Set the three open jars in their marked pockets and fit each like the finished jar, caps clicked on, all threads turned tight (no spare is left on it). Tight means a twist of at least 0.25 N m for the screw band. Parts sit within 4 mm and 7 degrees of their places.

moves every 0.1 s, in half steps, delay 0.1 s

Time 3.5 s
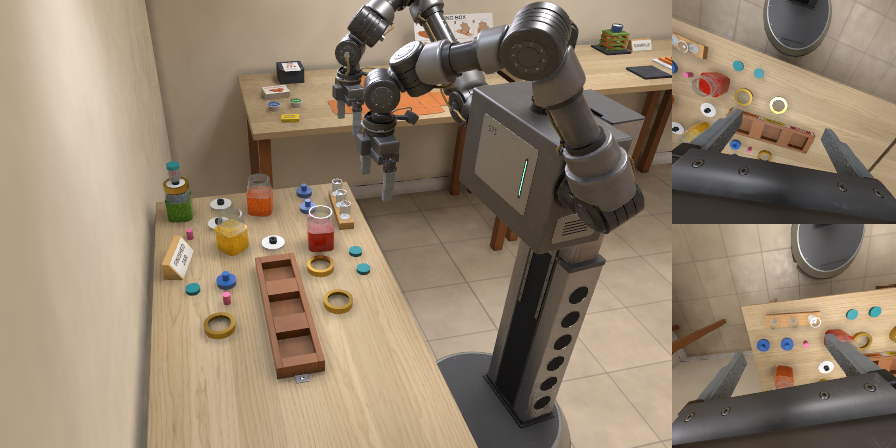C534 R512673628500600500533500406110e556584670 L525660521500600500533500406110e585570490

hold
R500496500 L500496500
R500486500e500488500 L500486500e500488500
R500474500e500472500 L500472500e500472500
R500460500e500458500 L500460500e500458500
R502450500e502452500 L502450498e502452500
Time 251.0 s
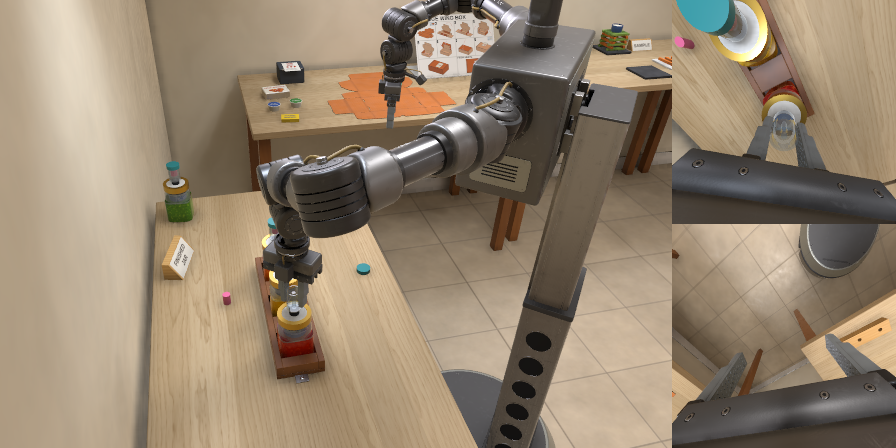C534 R547687669500600500485500401110e599593690 L481703474500600500590500456031e500606423

hold
L500500502500500500513
hold
hold
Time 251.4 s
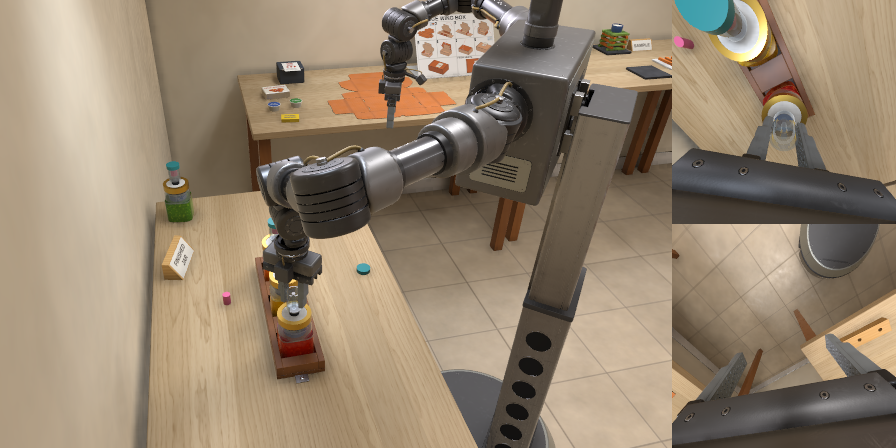C534 R548686669500600500485500401110e599593690 L481703474500600500590500456031e499606424

L500500500
hold
hold
L502482500
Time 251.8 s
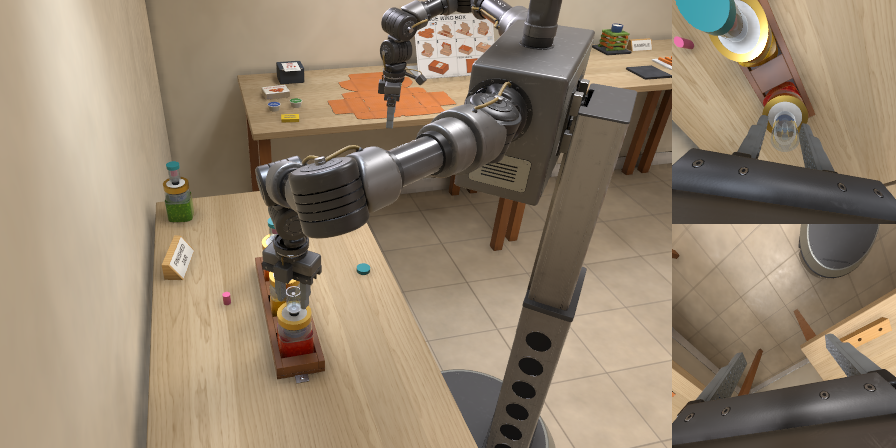C534 R547687669500600500485500401110e599593690 L481703474500600500590500456044e499606423

L500450500
L490424512500498500500
L471418529
L448442550500496500503
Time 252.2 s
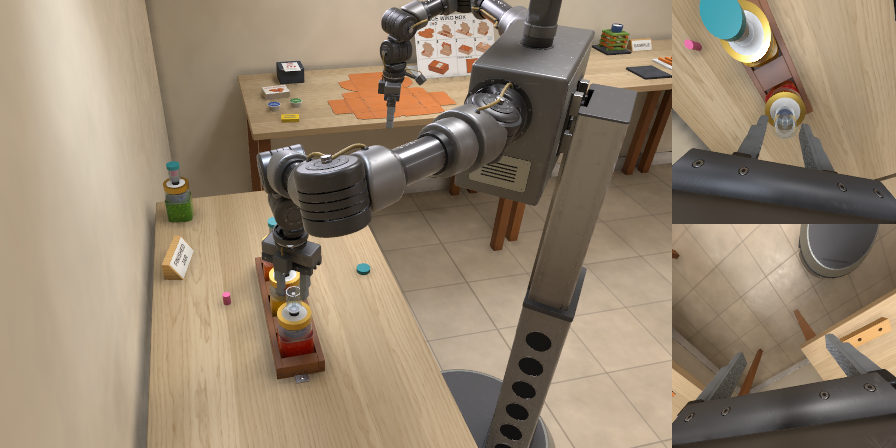C534 R547686669500600500485500401110e599593690 L480693475500600500590501456044e500602423

L428482566
L419522573498494500500
L419548573498494500500e437502596
L426562569500494500500e445514594
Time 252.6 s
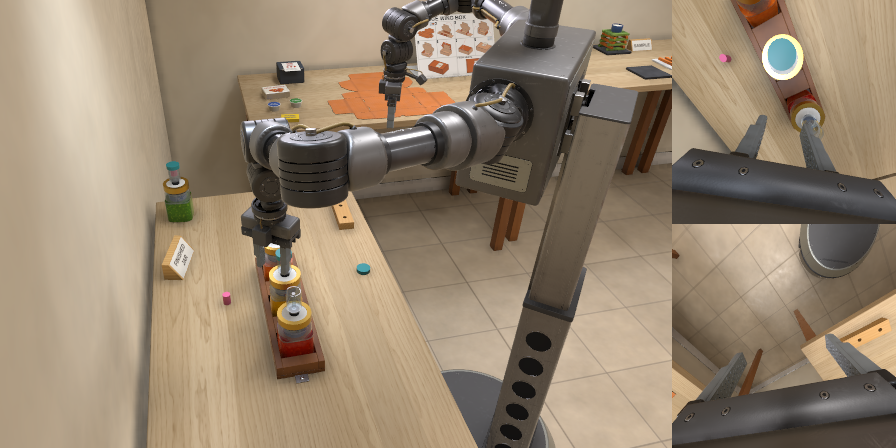C534 R547687669500600500485500401110e599593690 L466690488500600500591500459047e488600440

L430570566e451524596
L432576564500496502500e457538595
L430578564500494502500
L432580562
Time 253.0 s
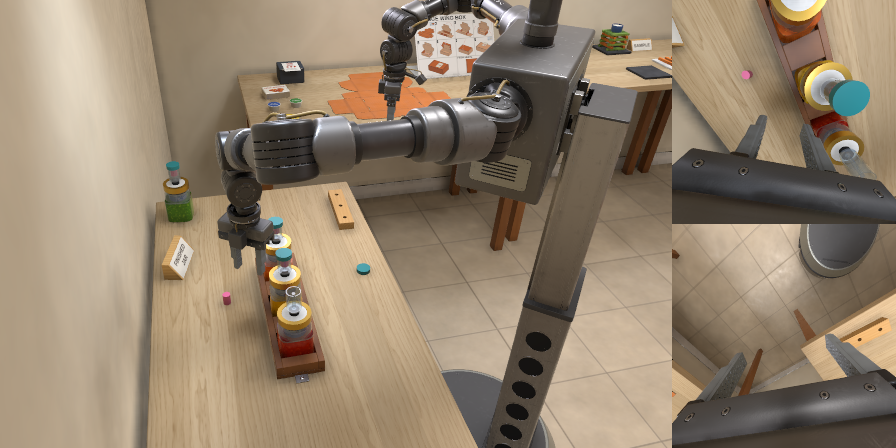C534 R548686669500600500485500401110e599593690 L452704501500600499593500462047e479606459

L432578562502496502500
L440574554502496502500
L450562544
L465542529500498502500
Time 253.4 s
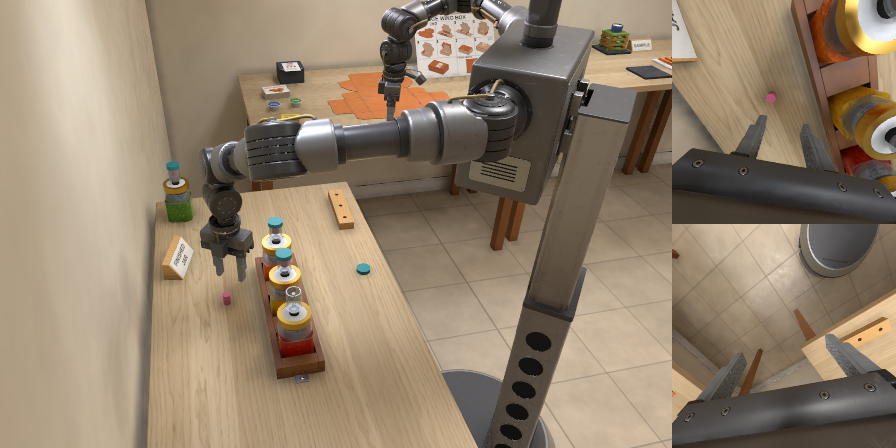C534 R547687669500600500485500401110e599593690 L439719513500600500594500465047e475617478

L484520513
hold
L500500498
hold
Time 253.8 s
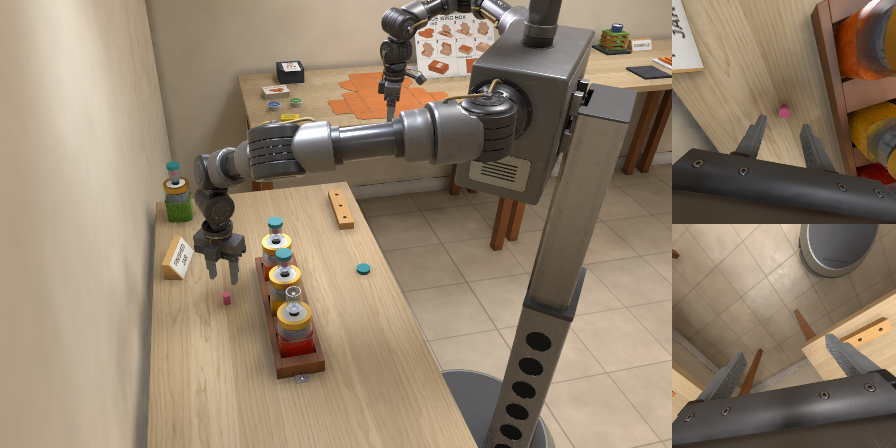C534 R547687669500600500485500401110e599593690 L436723516500600500594500465047e475619482

L500504498
L500520498500496500500
L502538498500494500500
L502550498500494500500
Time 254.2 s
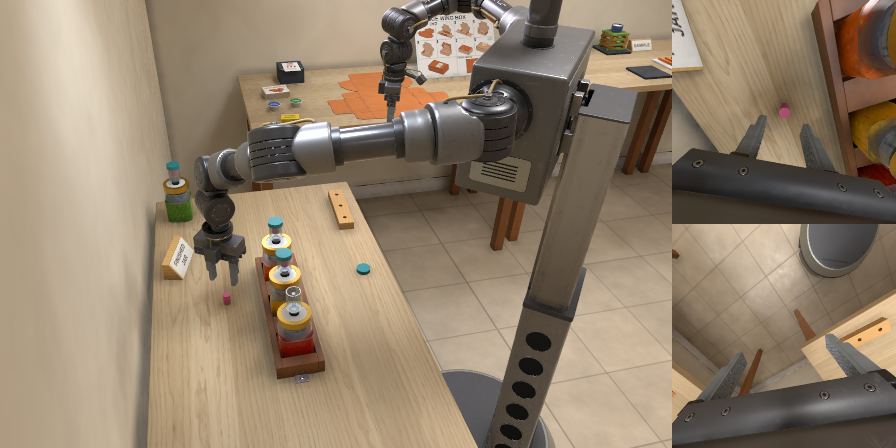C534 R547687669500600500485500401110e599593690 L436725515500600500594500467047e476622482

L500552498500496500500
L500542498
L500530500500500500468
L500516500500504500500
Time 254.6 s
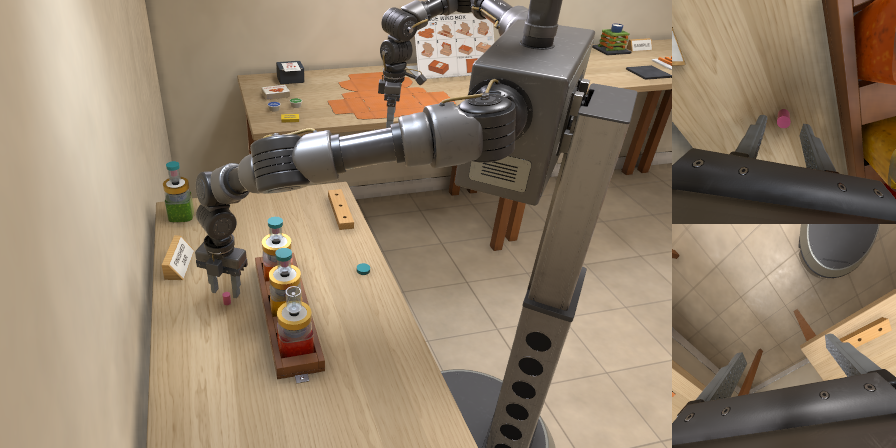C534 R547687669500600500485500401110e599593690 L436734515500600500595500469047e477628486

L500506500500508500500
hold
hold
hold
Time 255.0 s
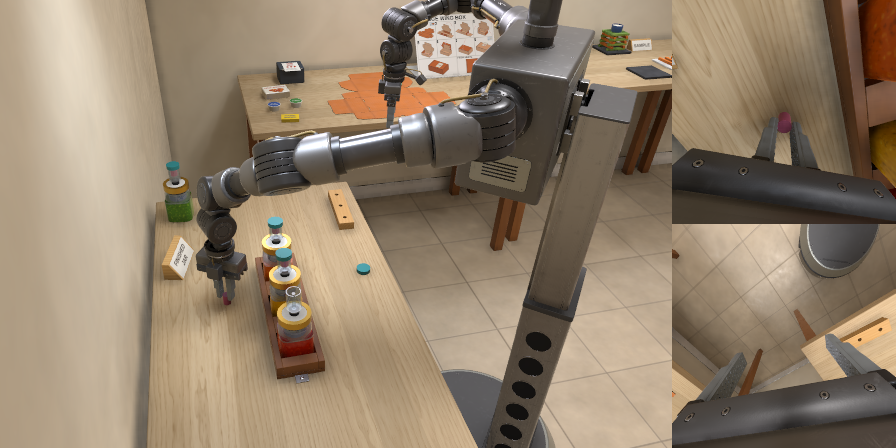C534 R547687669500600500485500401110e599593690 L436736515500600500594500466018e477629486

hold
L500500500500500500495
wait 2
L502466498
L506432496
L519404483
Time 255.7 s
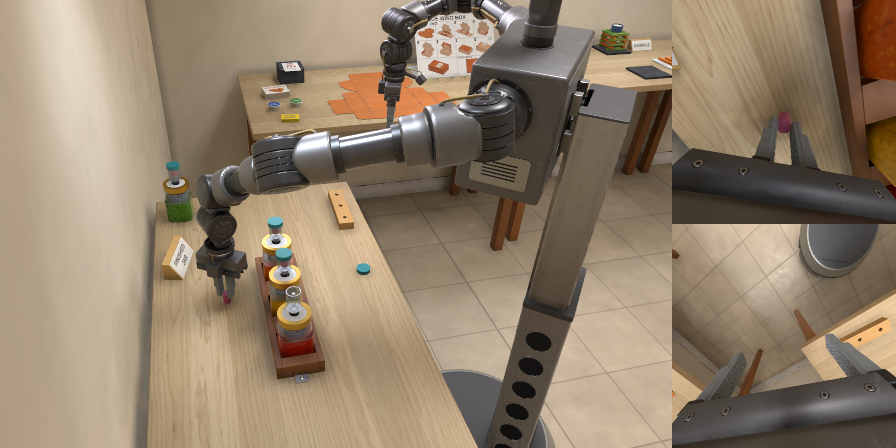C534 R547687669500600500485500401110e599593690 L436730515500600500594500466018e476624483

L539404465
L554406452500498500500
L562414444
L566420438
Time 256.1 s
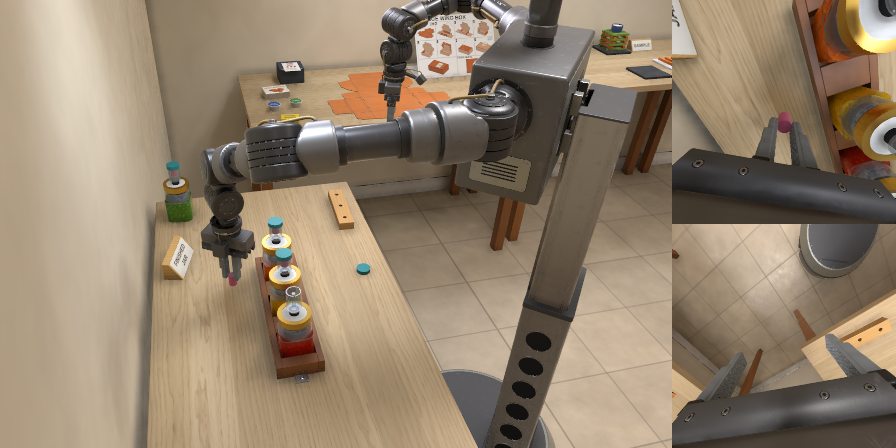C534 R548687669500600500485500401110e599593690 L446712507499600500594501466018e477610465

L568424436
L570426436500498498500
L572426436e543458407
L572426436
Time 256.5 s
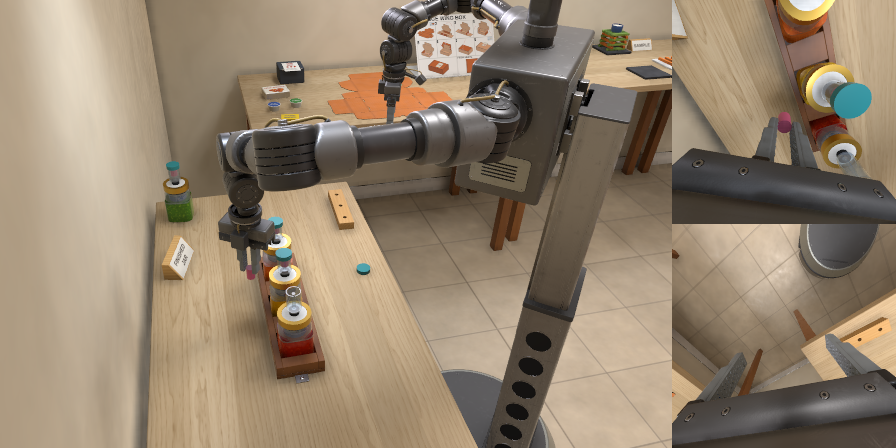C534 R547687669500600500485500401110e599593690 L459697495499600501594501467018e485602445

L572428434498498498500
L574436431
L576448429
L570468436500498498500
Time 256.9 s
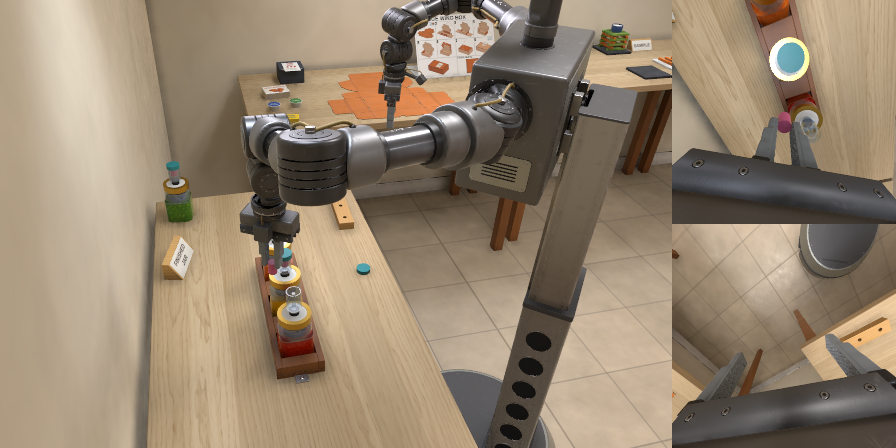C534 R547687669500600500485500401110e599593690 L473684481499600500595501468018e496599428

L556486448
L533496469
L512500488
hold
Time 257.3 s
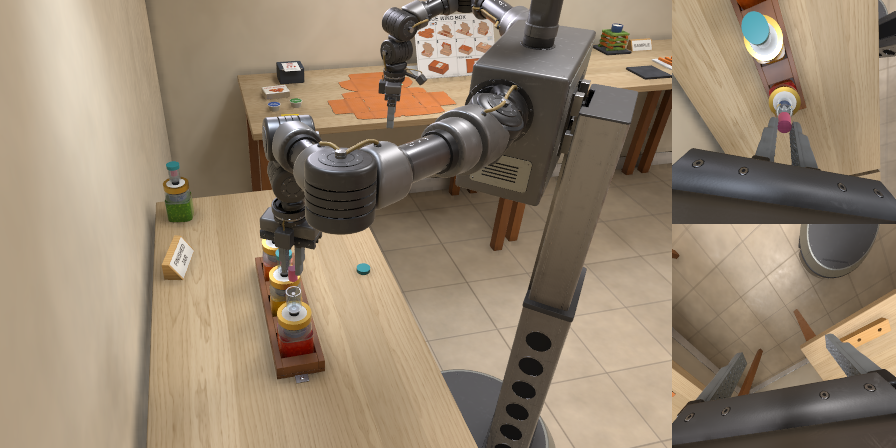C534 R548686669500600500485500401110e599593690 L481682474500600500595500469018e503601420

hold
hold
L500520496
L500542492
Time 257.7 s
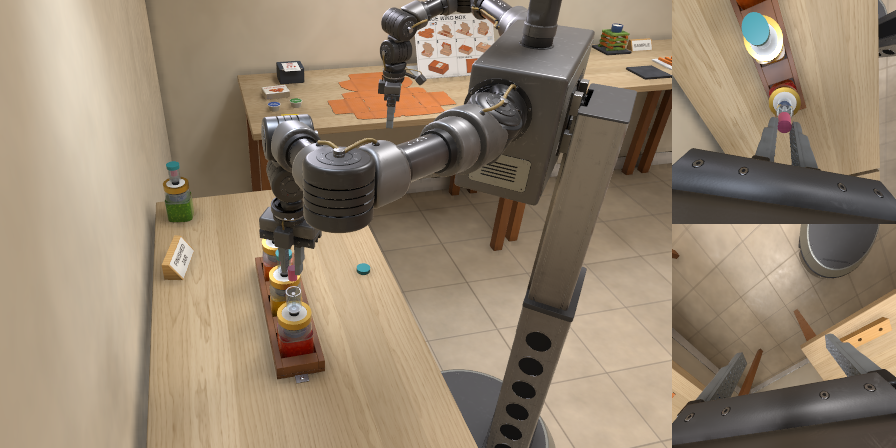C534 R548687669500600500485500401110e599593690 L481683475500600500595500469018e503601421

L500554492
L498550498e494506508
L498540500e494502506
L500528500e496506506
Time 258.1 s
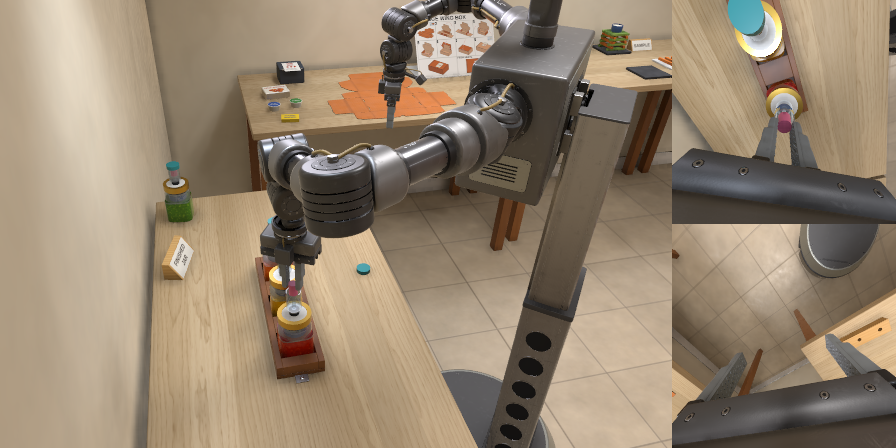C534 R547686669500600500485500401110e599593690 L480693474500600500595500469018e501603421

L502514500
L502504500
hold
hold
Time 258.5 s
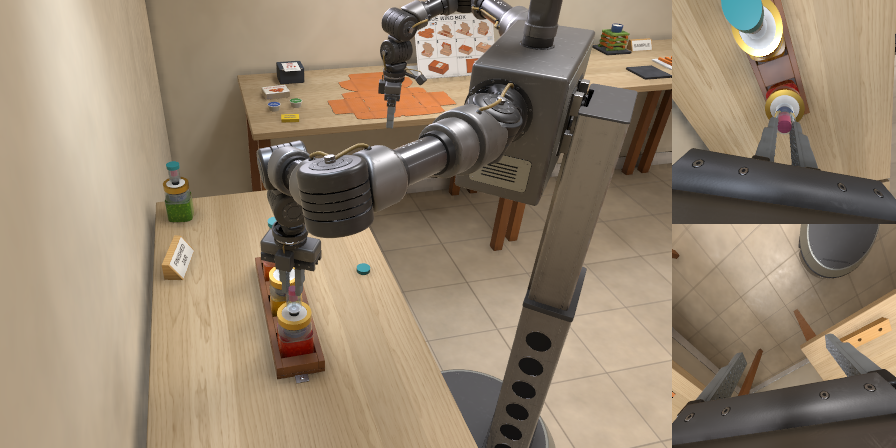C534 R548686669500600500485500401110e599593690 L481695474500600500595500469018e501604421

hold
L500500500500500500511
hold
hold
hold
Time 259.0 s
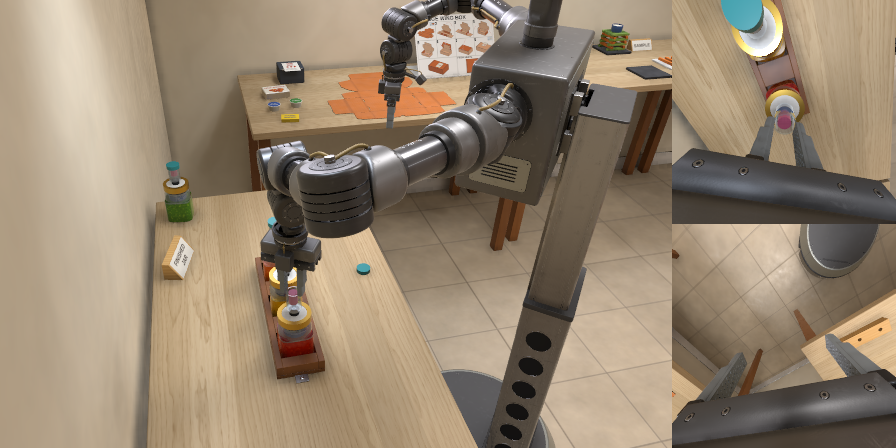C534 R547687669500600500485500401110e599593690 L481695474500600500595500469029e501604421

L504484506
L509454516
L523448543500498500536
L542474573
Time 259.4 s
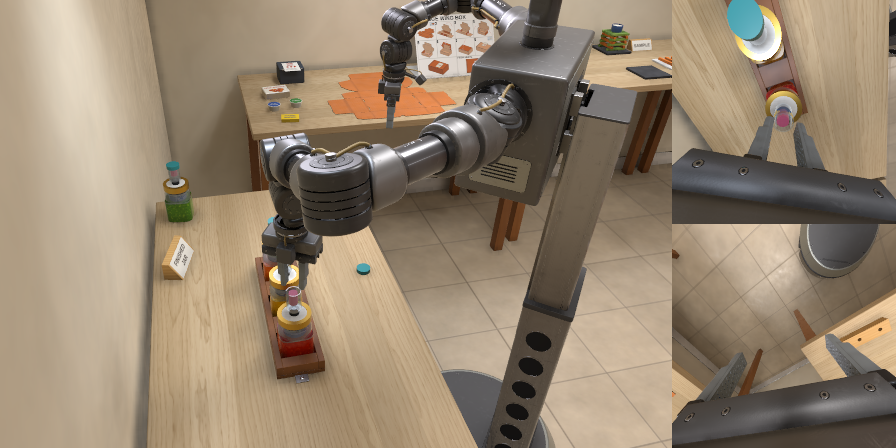C534 R547686669500600500485500401110e599593690 L482688477500600501595500469043e501602422

L555510596498498500500
L558530604e424490605
L557542602500498500500e426498620
L557548600
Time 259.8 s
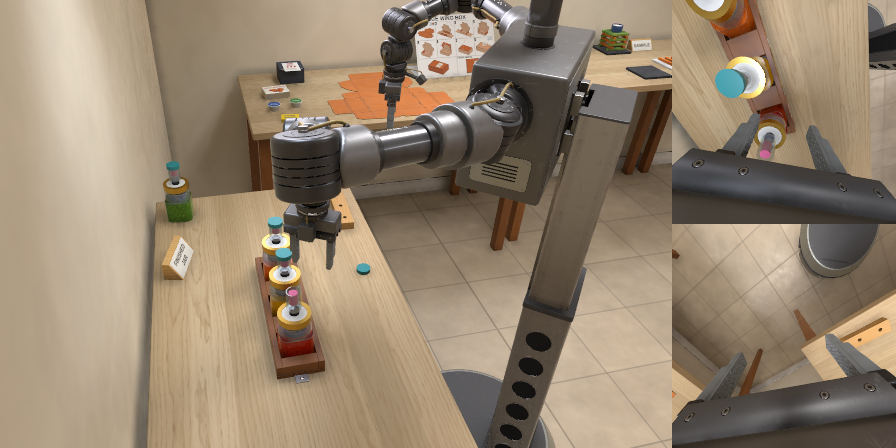C534 R547687669500600500485500401110e599593690 L493692496499600499595500470065e487600442

L557556596500496498500
L555558592
L553562592
L551564590502498500500
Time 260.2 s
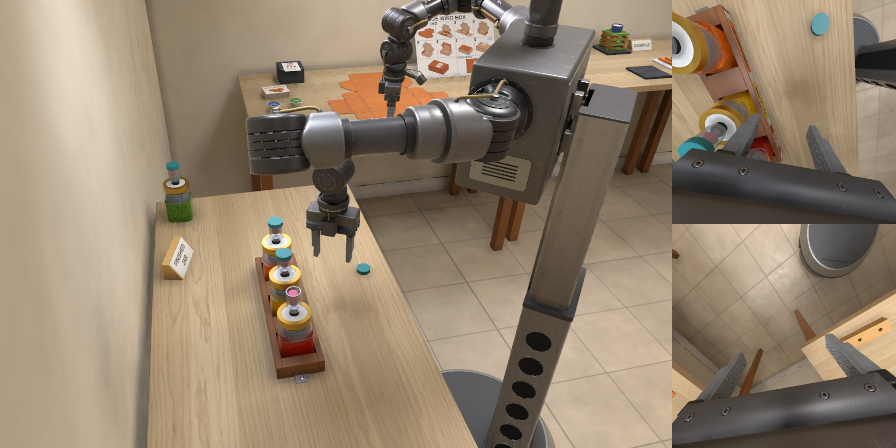C534 R548687669500600500485500401110e599593690 L504704515500600499596500472065e476608469

L551564590e487556632
L553566590502498500500
L551564592
L553564592500498500500
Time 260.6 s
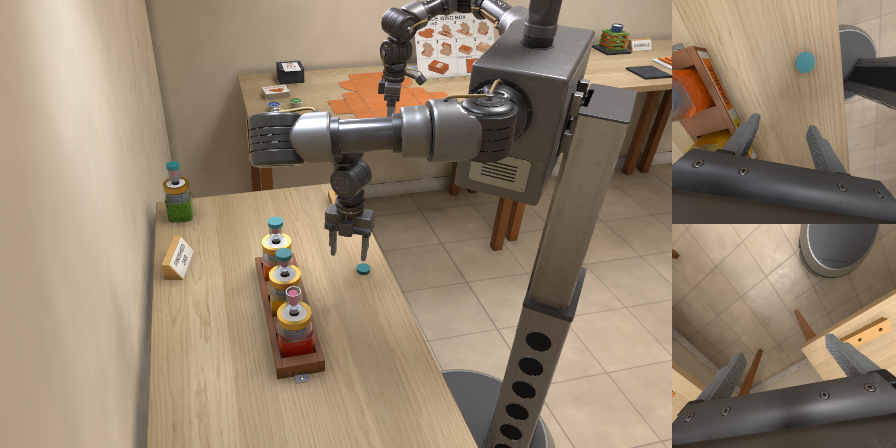C534 R547687669500600500485500401110e599593690 L514717533500600499596500473065e476620495

L547558584
L540548567502498500500
L526532545502498502500
L511516520
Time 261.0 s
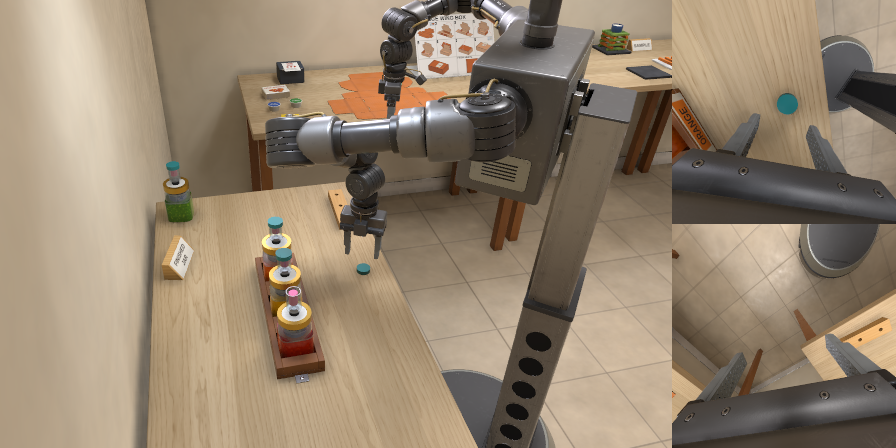C534 R548687669500600500485500401110e599593690 L522727547500600500597500475065e480630512

L502504504
hold
hold
L500520500500496500500
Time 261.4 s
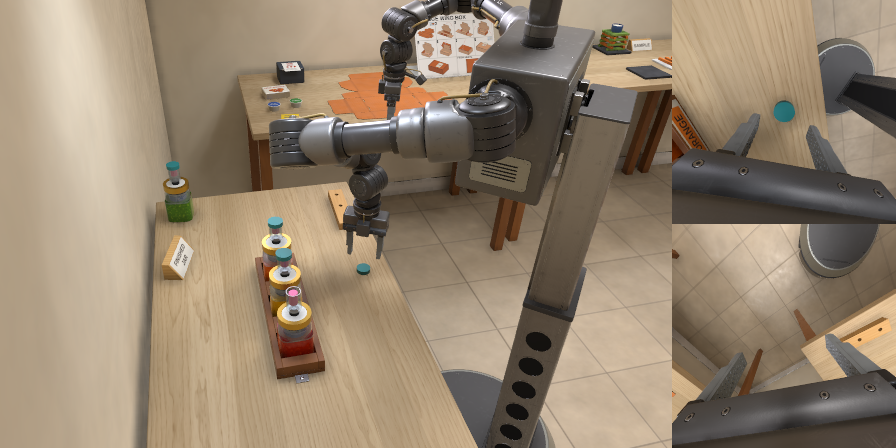C534 R547687669500600500485500401110e599593690 L522728548499600500597501475065e481631513

L500540500500494498500
L502556498500494498500
L498552498500496500500
L500544500e510528500
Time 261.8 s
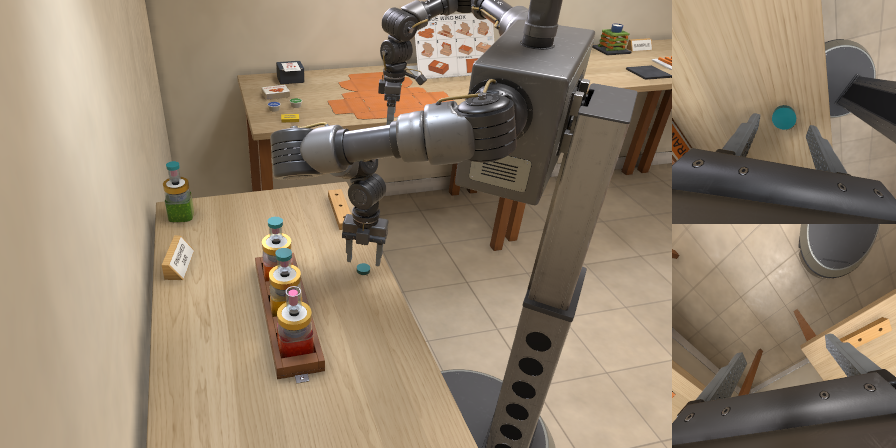C534 R547687669500600500485500401110e599593690 L522737548500600500598500478065e483638512

L500530500500500500463e506514502
L502516502502504500500e504508500
L500506500500508500500
hold
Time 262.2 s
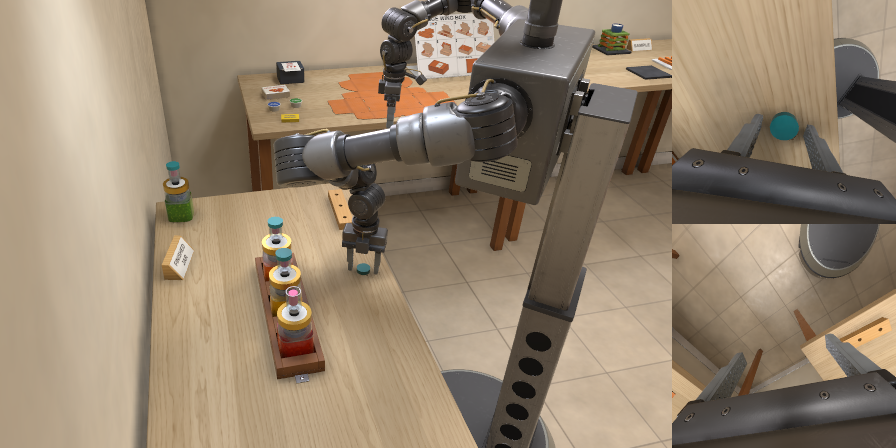C534 R548687669500600500485500401110e599593690 L523741548500600500597500476044e483640512

hold
hold
hold
hold
L500468498500500500490
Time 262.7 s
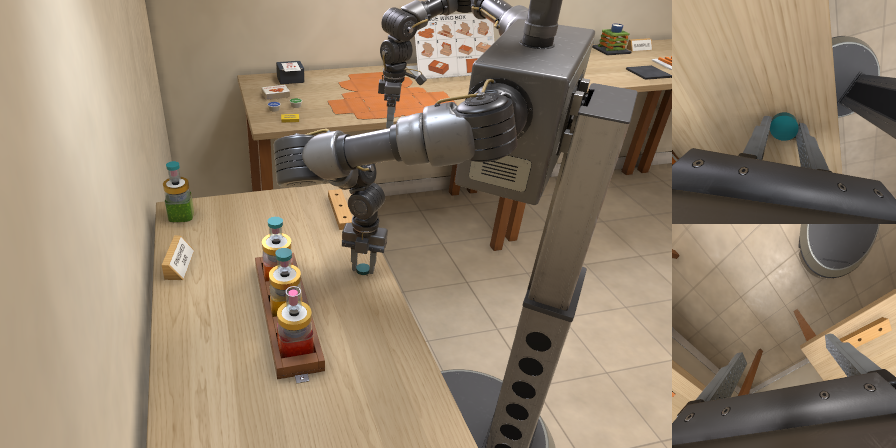C534 R547687669500600500485500401110e599593690 L522741548500600500597500475036e483640512

L498436492
L485414473
L474414451500502500500
L460424431
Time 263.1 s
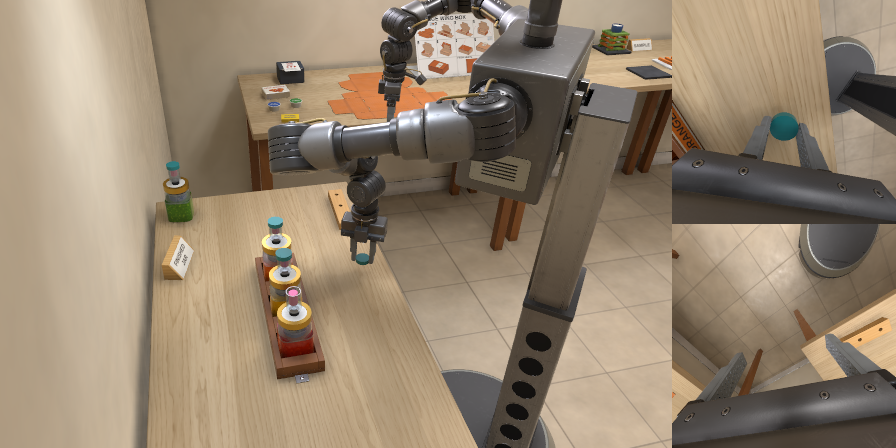C534 R548687669500600500485500401110e599593690 L520727543500600500597500475036e479629507

L453434418500502500500
L449442410500502500500e482436389
L449442412
L453442414498502500500
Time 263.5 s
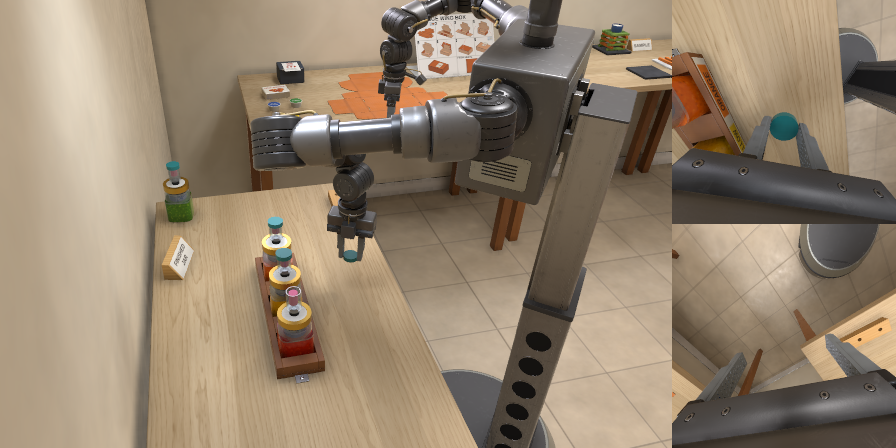C534 R547686669500600500485500401110e599593690 L510714527500600501596500473036e475616486

L451442414498502500500
L451442412
L451444412500502500500
L451444412
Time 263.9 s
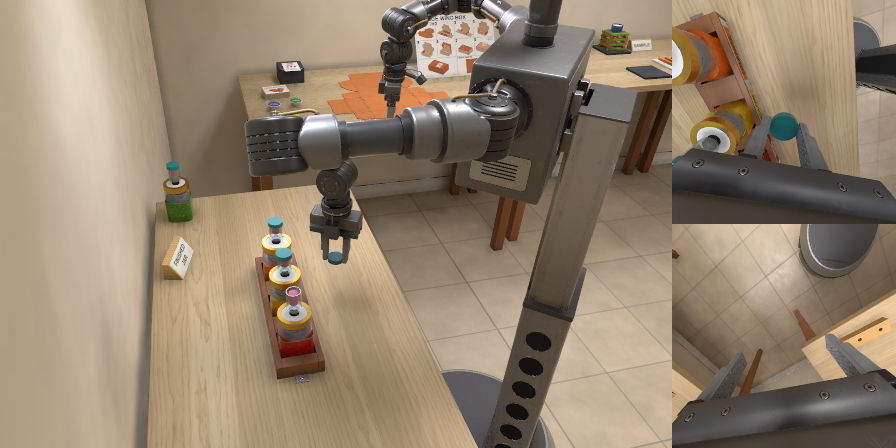C534 R547687669500600500485500401110e599593690 L501703510500600500596500472036e479606460

L451442412500502500500
L451442412498502500500e556462386
L451446414498504500500
L447456412
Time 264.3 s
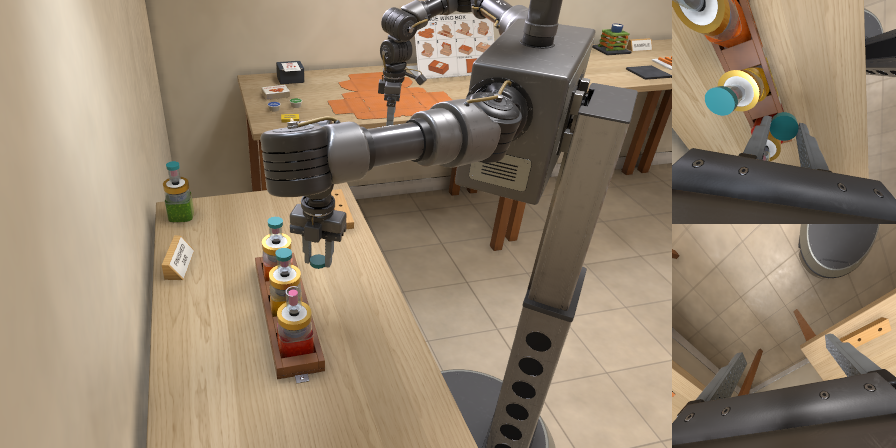C534 R547686669500600500485500401110e599593690 L491691492500600500596500470036e490599437

L447470408
L453482418500502500500
L464492435
L479498463
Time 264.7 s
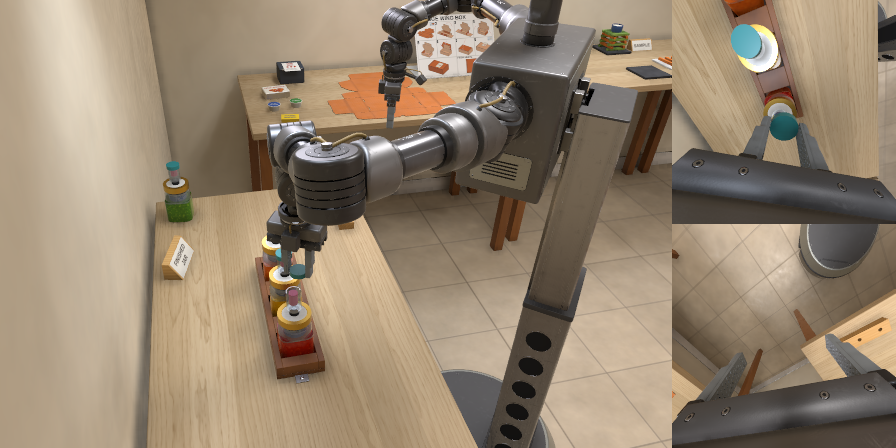C534 R547686669500600500485500401110e599593690 L482687476500600501595500469036e501601422

hold
hold
hold
hold
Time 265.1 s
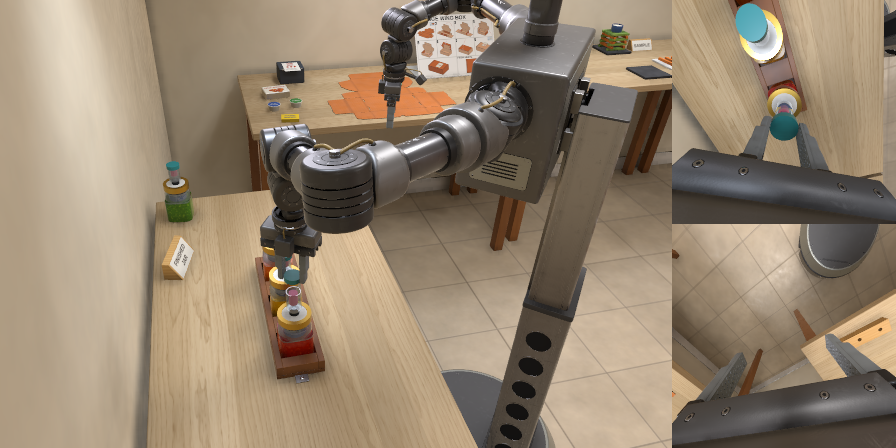C534 R547687669500600500485500401110e599593690 L481687475500600500595500469036e502601421

L500516494510500496500
L498530492522500493500
L498534492528500491500
L498528494526500493500
